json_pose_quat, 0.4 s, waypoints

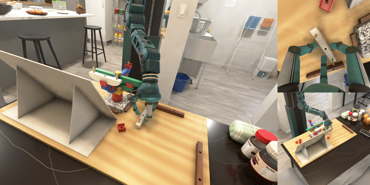R 337 169 49, 0 0 -100, -90 -44 0, 43, tips 0 -30 152, 26 15 153, -25 15 153. Base. Camera 789 234 444, -82 -19 -54, -30 95 12
{"arm": {"position": [0.337, 0.169, 0.049], "rotation": [0.002, 0.848, -0.530, 0.000], "gripper": 0.043, "thumb": [0.000, -0.030, 0.152], "index": [0.026, 0.015, 0.153], "middle": [-0.025, 0.015, 0.153]}, "base": [0.000, 0.000, 0.000]}

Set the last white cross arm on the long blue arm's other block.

{"arm": {"position": [0.336, 0.167, 0.037], "rotation": [0.001, 0.848, -0.531, 0.001], "thumb": [0.000, -0.029, 0.152], "middle": [-0.026, 0.015, 0.153]}}
